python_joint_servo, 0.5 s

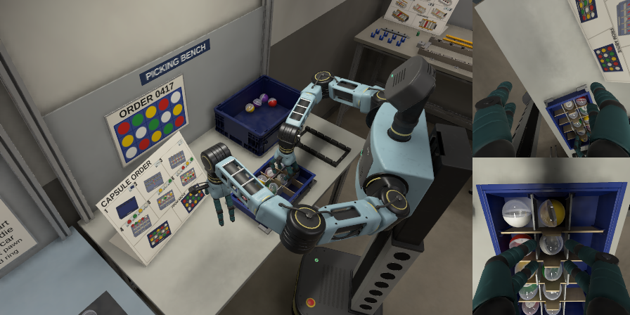R joints 79 38 -95 115 -103 83 104, 391 -95 77, 0 0 -100, -90 43 0, 40, tips 19 -28 131, 19 28 130, -19 28 130, -19 -28 131. L joints 107 43 -101 78 -78 93 -16, 551 255 249, 0 0 -100, 64 -77 0, 112, tips 19 66 131, 19 -66 131, -19 -66 131, -19 66 131. Torso joints 759. Base. Camera 311 874 1160, 19 -66 -72, -96 -28 0
right.servo_j([1.380, 0.669, -1.656, 2.014, -1.800, 1.452, 1.809])
right.gripper.move(0.040)
right.move_thumb(0.019, -0.028, 0.131)
right.move_index(0.019, 0.028, 0.130)
right.move_middle(-0.019, 0.028, 0.130)
right.move_ring(-0.019, -0.028, 0.131)
left.servo_j([1.870, 0.751, -1.760, 1.365, -1.363, 1.631, -0.279])
left.gripper.move(0.112)
left.move_thumb(0.019, 0.066, 0.131)
left.move_index(0.019, -0.066, 0.131)
left.move_middle(-0.019, -0.066, 0.131)
left.move_ring(-0.019, 0.066, 0.131)
torso.move(0.759)
base.move(0.000, 0.000, 0.000)

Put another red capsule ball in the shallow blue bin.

right.servo_j([1.402, 0.252, -1.603, 1.575, -1.739, 1.500, 1.776])
right.gripper.move(0.042)
right.move_thumb(0.019, -0.029, 0.131)
right.move_middle(-0.019, 0.029, 0.131)
right.move_ring(-0.019, -0.029, 0.131)
left.servo_j([1.871, 0.751, -1.759, 1.367, -1.364, 1.632, -0.278])
left.move_middle(-0.019, -0.065, 0.131)
